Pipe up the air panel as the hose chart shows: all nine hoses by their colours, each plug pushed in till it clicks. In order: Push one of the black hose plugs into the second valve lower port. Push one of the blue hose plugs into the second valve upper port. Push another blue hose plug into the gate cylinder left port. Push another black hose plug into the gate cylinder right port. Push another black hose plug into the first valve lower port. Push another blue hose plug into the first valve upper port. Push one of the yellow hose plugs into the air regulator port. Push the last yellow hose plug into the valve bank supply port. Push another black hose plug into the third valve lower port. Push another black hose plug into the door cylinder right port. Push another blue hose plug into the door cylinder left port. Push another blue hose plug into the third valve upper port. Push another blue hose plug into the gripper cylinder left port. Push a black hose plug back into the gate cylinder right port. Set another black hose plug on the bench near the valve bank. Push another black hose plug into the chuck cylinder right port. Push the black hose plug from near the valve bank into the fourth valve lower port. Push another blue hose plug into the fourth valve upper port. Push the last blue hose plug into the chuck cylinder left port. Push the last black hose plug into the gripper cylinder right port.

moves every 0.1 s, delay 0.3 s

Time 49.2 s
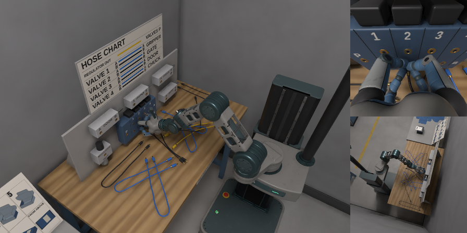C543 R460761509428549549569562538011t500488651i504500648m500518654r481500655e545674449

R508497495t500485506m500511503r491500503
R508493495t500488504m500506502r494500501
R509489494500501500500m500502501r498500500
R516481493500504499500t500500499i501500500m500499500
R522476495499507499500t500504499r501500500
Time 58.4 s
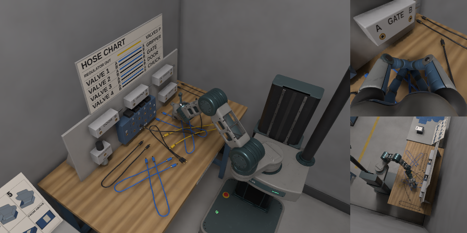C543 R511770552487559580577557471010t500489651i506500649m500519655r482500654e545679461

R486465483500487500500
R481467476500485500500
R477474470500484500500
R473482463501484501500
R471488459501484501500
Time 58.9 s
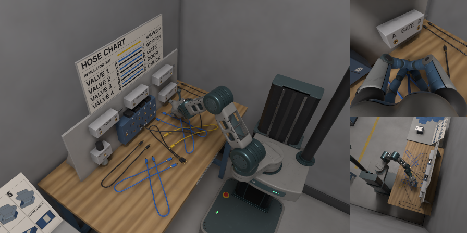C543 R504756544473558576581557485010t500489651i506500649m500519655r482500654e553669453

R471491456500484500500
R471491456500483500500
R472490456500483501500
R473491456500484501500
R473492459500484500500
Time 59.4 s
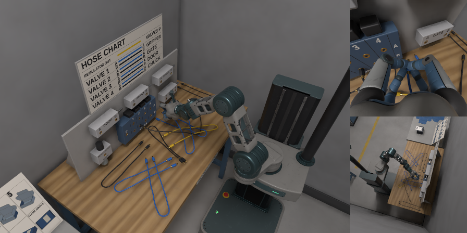C543 R490749525453557567581558508010t500489651i506500649m500518655r482500654e558663442

R472494463500485500500
R473498478500487500500
R474502493500490501500
R479505504
R485504507499498500500
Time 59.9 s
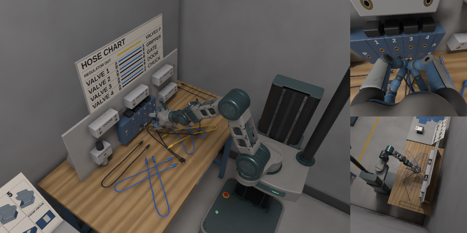C543 R473745502434556550575558533010t500489651i506500649m500519655r482500654e560661437

R492502505
hold
hold
hold
hold
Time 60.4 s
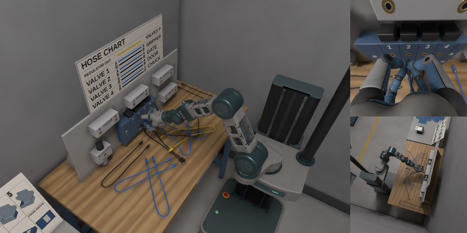C543 R466747504432557546573558536010t500489651i506500649m500519655r482500654e555664441

hold
R500500500
hold
hold
hold
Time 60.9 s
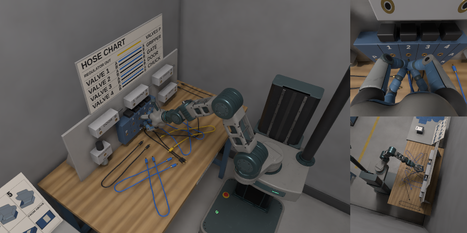C543 R466747504432557546573558536010t500489651i506500649m500519655r482500654e555664441

hold
hold
hold
hold
hold
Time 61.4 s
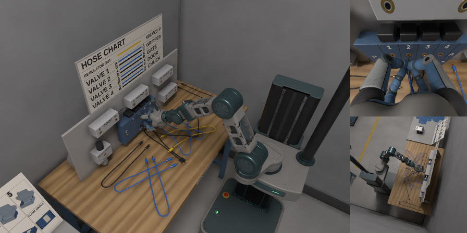C543 R466747504432557546573558536010t500489651i506500649m500519655r482500654e555664441

hold
hold
hold
hold
R497499502501500501500
R494498504502501502500
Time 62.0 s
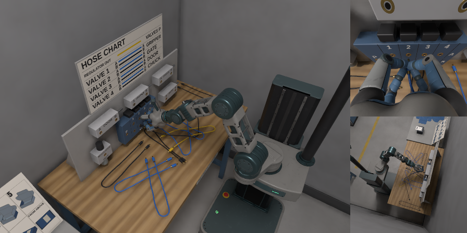C543 R466747504432557546573558536010t500489651i506500649m500519655r482500654e555664441

R493499505
R494501503500500501500
R496502503
R498502502
R498502501
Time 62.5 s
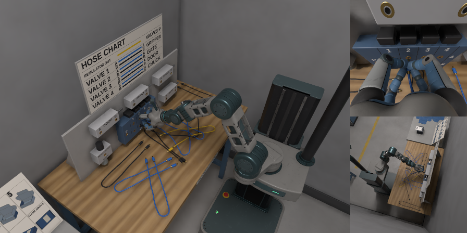C543 R463747506431554547572559537010t500489651i506500649m500519655r482500654e553665443

R497501501
R496500502
R495499503
R493499504
R491499506
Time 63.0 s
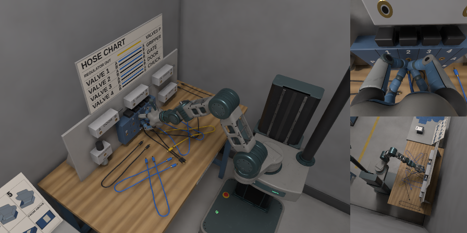C543 R462748507431554547572560537010t500489651i506500649m500519655r482500654e552666444

R492498505
R492498505501500501500
hold
R495499503
R497499502
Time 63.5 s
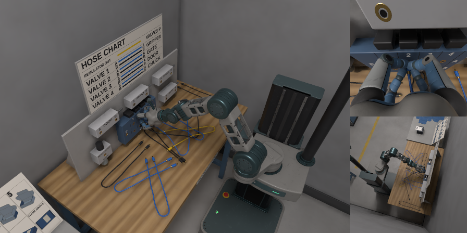C543 R460748508431555547572559536010t500489651i506500649m500519655r482500654e551667445

R499498500
hold
hold
hold
hold
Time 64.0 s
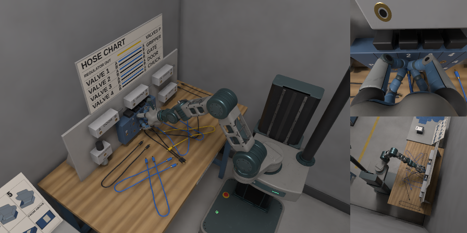C543 R460748508431554547572559537010t500489651i506500649m500519655r482500654e551667444

hold
hold
hold
hold
hold
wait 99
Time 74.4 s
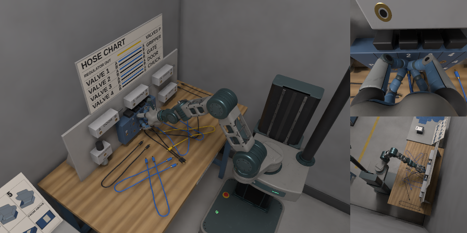C543 R460748508431554547572559537010t500489651i506500649m500519655r482500654e551667444

hold
hold
hold
hold
hold
hold
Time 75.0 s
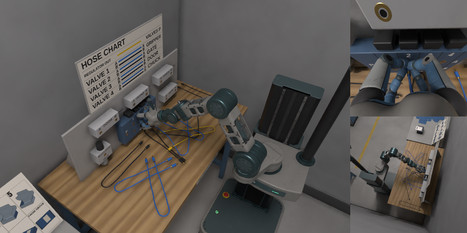C543 R460748508431554547571560537010t500489651i506500649m500519655r482500654e551667444

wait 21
R500499500i484500489m500469479r529500481
Rt500504498i493500496m500478488r519500489
R501499499t500491504i510500505m500497498r502500499
R503498498t500483506i521500508m500509502r490500503
R506498496i521500507m500510502r489500503
R508497495t500488504m500509502r489500503
R508493495t500492502m500505501r495500501
R511488494500501500500t500498500m500501500r499500500
R518480493500504500500
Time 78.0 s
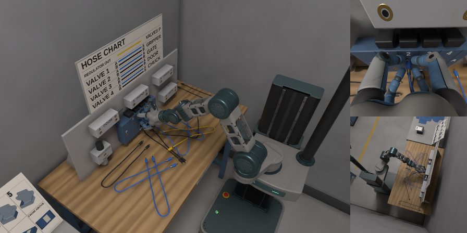C543 R463746506430554548571560537038t500472658i527500657m500529658r471500658e553665443

R525475495499507499500t500502500
R530480507499510499500t500501500r501500500
R533490522499513499500
R535498532499514499500
R536501536500514499500
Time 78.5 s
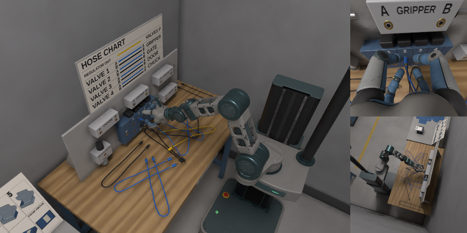C543 R473737505435554553574560530039t500471658i528500657m500529658r471500658e562660435

R538502537500514499500
R538502537499514499500
R538502537499514499500
R538503536499514499500
R539503536500514499500
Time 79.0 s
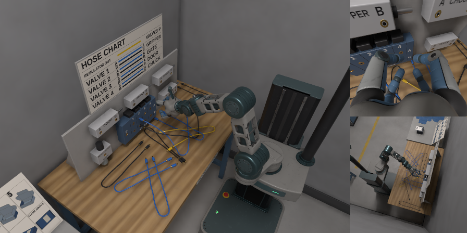C543 R494737524451556567580559509039t500471658i528500657m500529658r472500658e565658438

R537505535500514500500
R533514529499514500500
R527524523499514499500
R520536516499514499500
R516544511500514500500
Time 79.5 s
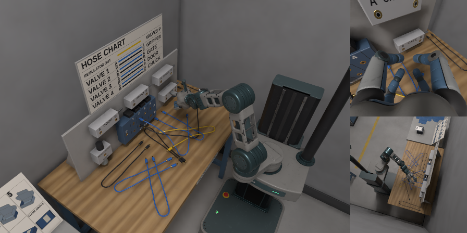C543 R516742544473558577580558485039t500471658i529500657m500529658r472500658e565660445

R514546510500512500500
R512544509500510499500
R510533507500506499500
R506521503500503500500
R503510501
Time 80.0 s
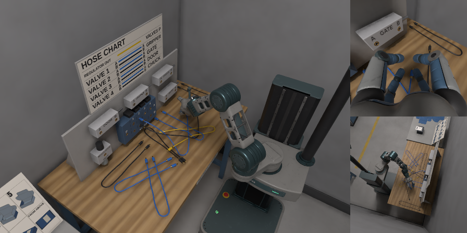C543 R524765551490559580575557467039t500471658i529500657m500529658r472500658e553671458

hold
hold
hold
R499507499500504500500
R498515499500508500500
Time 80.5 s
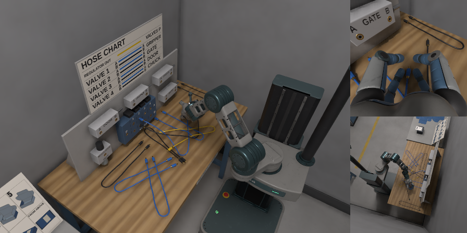C543 R526768551491559581574557466039t500471658i529500657m500529658r472500658e551674461

R498520499500509500500e487524497
R499520499500507500500e495532490
R500515498500504500500e499527491
R500510499e499515496
R500508501e499508499
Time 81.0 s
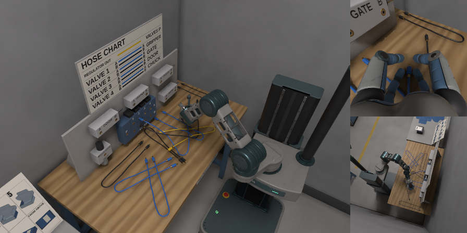C543 R525777551501559581570557457039t500471658i529500657m500529657r472500658e546684460

R501507500t500506500i495500501m500494500r506500500
R500507499t500505500i496500500m500497500r503500500
R500507500t500507498i491500497m500493498r508500497
R500506500t500514493i479500490m500482491r519500491
R500506500t500521488i469500481m500471483r530500482
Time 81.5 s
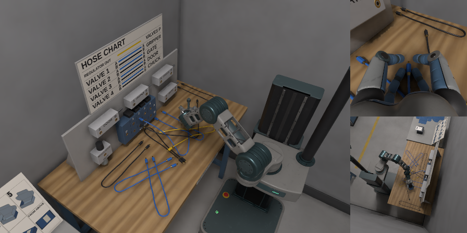C543 R525780551501559581569558457028t500475658i526500658m500523656r477500657e546688459

R500505500500500499500t500520489i471500481m500468480r532500480
Rt500512493i482500488r531500480
Rm500469480
R501503500r531500480
R501500500
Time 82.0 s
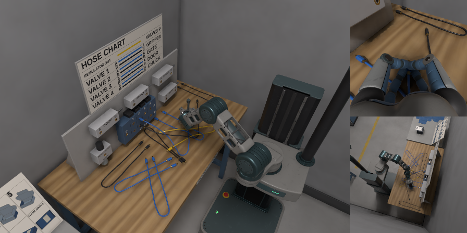C543 R525780551501559581569558457010t500489651i507500648m500518655r482500655e546689459

R501496500i484500489
R501487501
R500478500m500468479e508490492
R500476500r530500480
R500479500m500467478
R499488500
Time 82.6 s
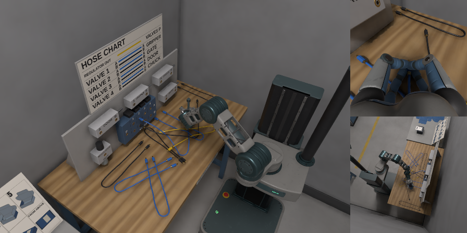C543 R525775551502559581570557457011t500489651i506500649m500520656r484500654e548686457

R500496500
hold
hold
hold
hold
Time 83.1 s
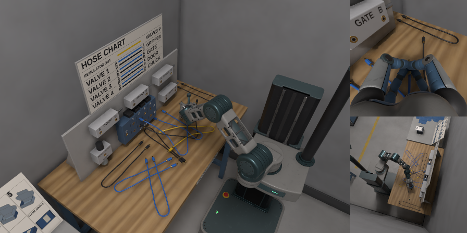C543 R525770551502559581570557457012t500489651i506500649m500520656r485500654e550683455

hold
hold
hold
hold
hold
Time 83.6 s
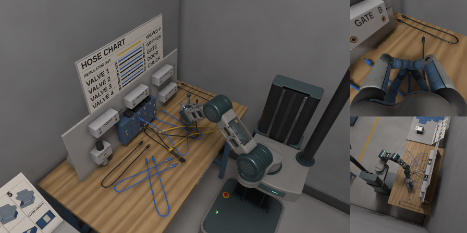C543 R525770551502559581570557457012t500489651i506500649m500520656r485500654e550683455

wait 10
R498498501500498500500
R495495502500495500500
R492492505499490500500
R490489507499485500500
R488487508499483500500
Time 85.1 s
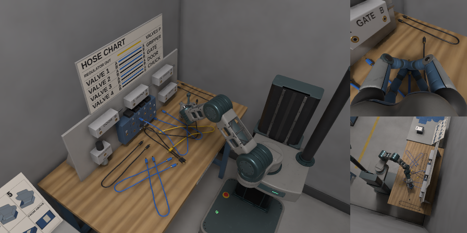C543 R524769551499559581571557459012t500489651i506500649m500521656r485500654e551682455

R487487507499483500500
R488487506499482501500
R489487505499482501500
R490487504499482500500
R489487503499481500500
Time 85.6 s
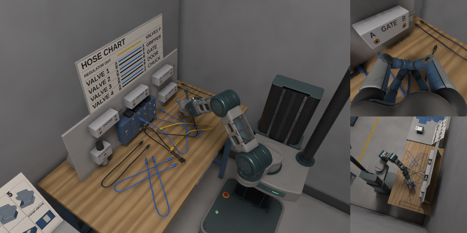C543 R517763554476560576580556481012t500489651i506500649m500521656r485500654e559676458

R490487503499481500500
R491487502499482500500
R492488501499482500500
R493490501499482500500
R492493502499483500500
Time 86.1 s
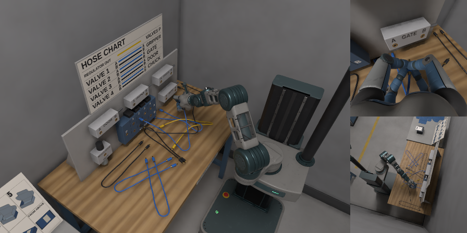C543 R511756555453561564583555507012t500489651i506500649m500521656r485500654e566673462

R492498503499484500500
R489502506499486500500
R487505508499490500500
R487505509499494500500
R489504507
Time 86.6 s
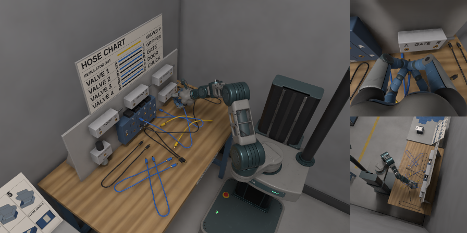C543 R506754556438562547578555530013t500489651i506500649m500521656r486500654e570675471

R493502504
hold
hold
hold
hold
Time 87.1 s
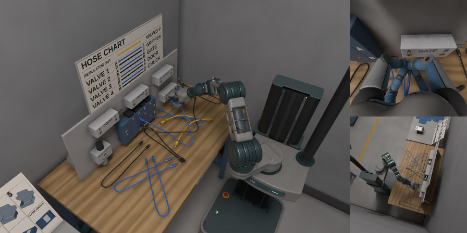C543 R501756559435563543576555534013t500489651i506500649m500521656r486500654e567678476

R500500500
hold
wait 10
R497501502503499504500
R494502504505498507500
R494503505504499506500
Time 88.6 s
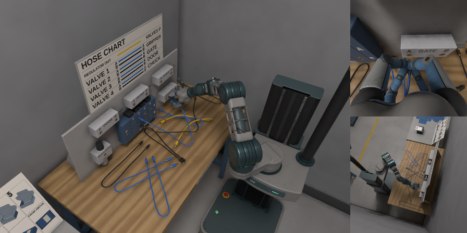C543 R501756559435563543576555534013t500489651i506500649m500521656r486500654e567678476

R495502505502499503500
R496502503
R497503502
R498503501
R497501501r527500481
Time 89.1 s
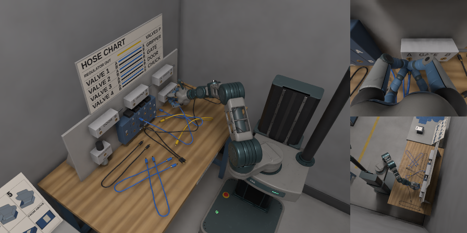C543 R498756561430555545571559539013t500489651i506500649m500521656r486500654e567681480

R495500503
R493499504
R490499506
R487499507m500465477
R486498508
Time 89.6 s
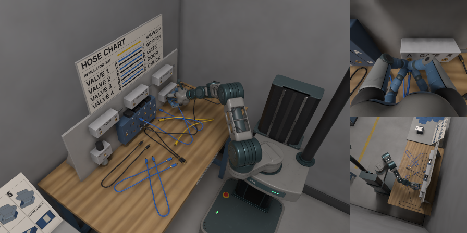C543 R498757562430556545571559538013t500489651i506500649m500521656r487500653e567682480

R485498508r525500484
Rm500464476
R497498503t500511494r523500485
R498499502
R500498501
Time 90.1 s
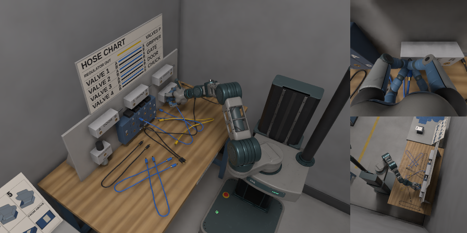C543 R495757563430556544571559538014t500489651i506500649m500522657r489500651e565683481

hold
hold
Rr523500484
hold
hold
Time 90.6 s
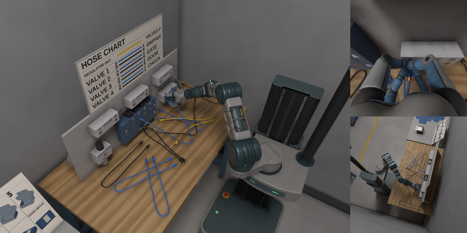C543 R495758563430556545571559538014t500489651i506500649m500523657r489500651e565683481

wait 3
R503498500
R505498498e505501494
R506500496e505501494
R506500495
hold
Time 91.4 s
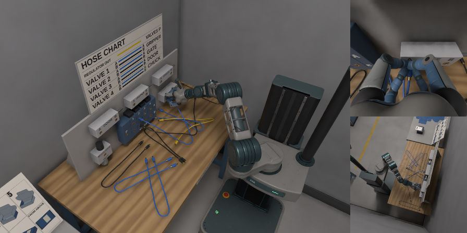C543 R496757563430555545571559538014t500489651i506500649m500523657r490500651e566683480

hold
hold
hold
hold
hold
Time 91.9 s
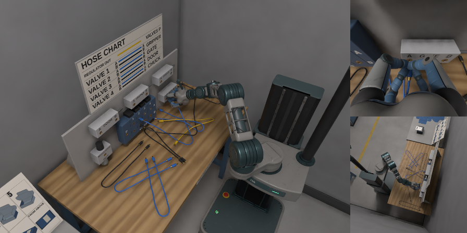C543 R498757561430555545571559539014t500489651i506500649m500523657r490500651e567683479

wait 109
R506493496
R511485493500502500500
R514480491500507500500
R513480491499511499500
R512484492499515499500
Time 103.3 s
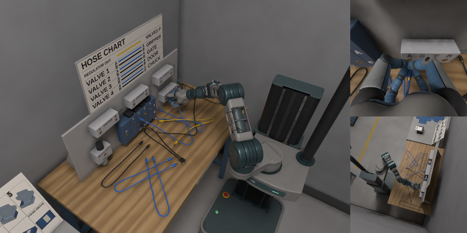C543 R500754560430555546571559538014t500489651i506500649m500523657r490500651e569680477

R512490494499517499500
R512501498499518499500
R513510501499518499500
R514514502500518499500
R514515501500518499500
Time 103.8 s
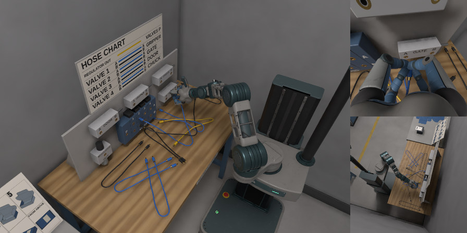C543 R507747557443556560578559520014t500489651i506500649m500523657r490500651e569672463

R513516501499519499500
R513516502499519499500
R511517501499518499500
R510519499499518499500
R508522499500517499500
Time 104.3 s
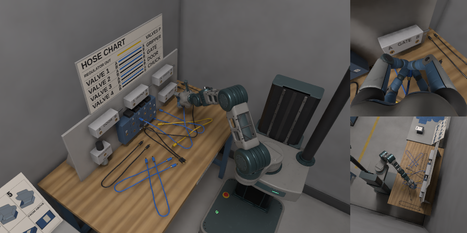C543 R515756559468558575580559489014t500489651i506500649m500523657r490500651e562673460

R507526499500514499500
R506532500500509499500
R505536500
R503531500
R501521500m500464476r522500485
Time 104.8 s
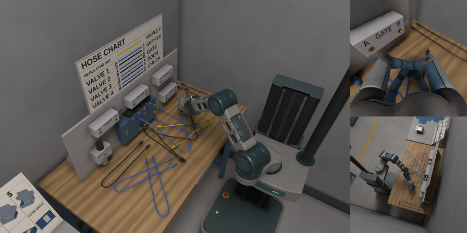C543 R520769559489559580575558468014t500489651i506500649m500523657r490500651e552681462

R500511500t500505497i492500495m500472483r514500491
R500503499t500492503i508500504m500490494r496500501
R500491499t500484506i520500508m500504500r483500506
R500481499t500484506i521500508m500505500r481500506
R500476500t500490503m500505500r482500505
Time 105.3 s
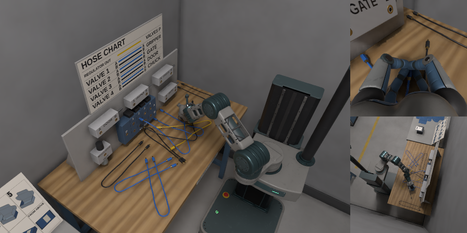C543 R521778559490558580575557468017t500487652i508500650m500524657r489500652e550687465

R500478500i507500502r492500502
R500487500m500501500r499500500
R500495500r502500500
hold
hold
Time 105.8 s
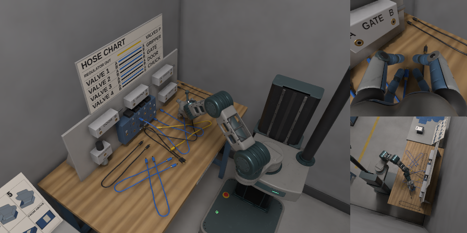C543 R521769559490558581575558468038t500472657i528500657m500529657r469500658e552681461

R498507498500503500500
R497515496500506500500
R496519495500507500500
R497520495500506500500
R499516497500504500500
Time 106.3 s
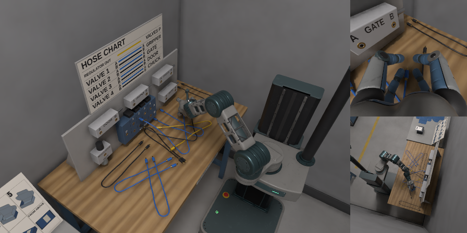C543 R520772558493559581574557465038t500472657i528500658m500529657r471500658e550684462

R500511499
R500508500
R500507500t500505500i494500500m500495500r506500500
R500508500t500503500i496500499m500498500r503500499
R500507500t500508496i486500494m500489495r512500495
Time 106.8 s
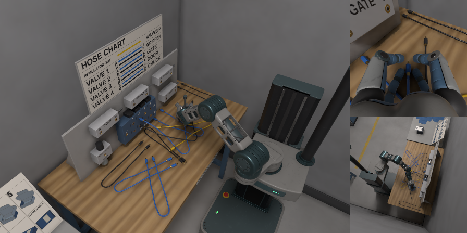C543 R520779557498559581571558460037t500472657i528500658m500528657r472500657e545690463

R500506500t500516493i476500488m500479490r522500489
R500506500t500522488i467500480m500469481r531500481
Rm500470481r531500480
Rt500511494i483500489m500470481r531500480
Rt500511494i485500490m500470481
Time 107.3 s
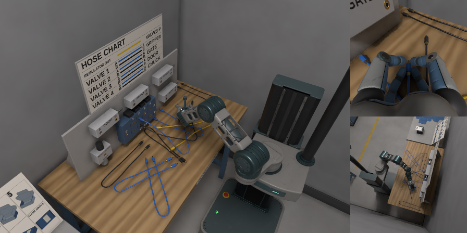C543 R519780557498559581572557460012t500488651i506500649m500519654r482500654e545691463

R501503500
R501500500r531500480
R501496500i485500489
R501487500t500512493m500469480
R501479500r531500479
R500477500
